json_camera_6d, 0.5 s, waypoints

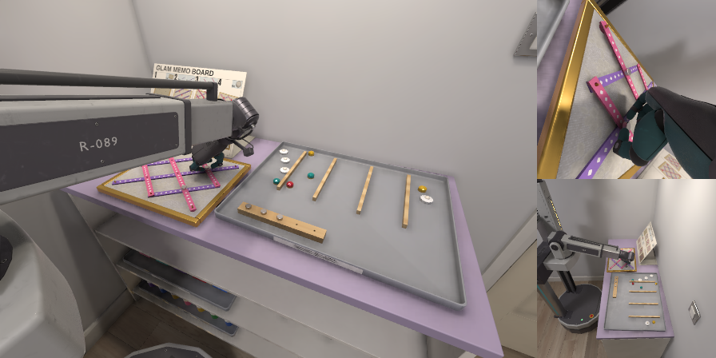R -195 -33 784, -17 46 87, -88 32 -35, 5, tips 18 30 104, 18 65 105, 6 36 84, -8 31 78, -17 31 69. Base. Camera 458, -1 -81 -58
{"arm": {"position": [-0.195, -0.033, 0.784], "rotation": [0.435, 0.829, -0.351, -0.883, 0.317, -0.345], "gripper": 0.005, "thumb": [0.018, 0.030, 0.104], "index": [0.018, 0.065, 0.105], "middle": [0.006, 0.036, 0.084], "ring": [-0.008, 0.031, 0.078], "little": [-0.017, 0.031, 0.069]}, "base": [0.000, 0.000, 0.000]}

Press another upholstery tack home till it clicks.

{"arm": {"position": [-0.196, -0.038, 0.781], "rotation": [0.435, 0.829, -0.351, -0.883, 0.318, -0.345], "gripper": 0.005, "thumb": [0.018, 0.030, 0.104], "index": [0.018, 0.065, 0.105], "middle": [0.006, 0.036, 0.086], "ring": [-0.008, 0.031, 0.077], "little": [-0.017, 0.032, 0.070]}, "base": [0.000, 0.000, 0.000]}
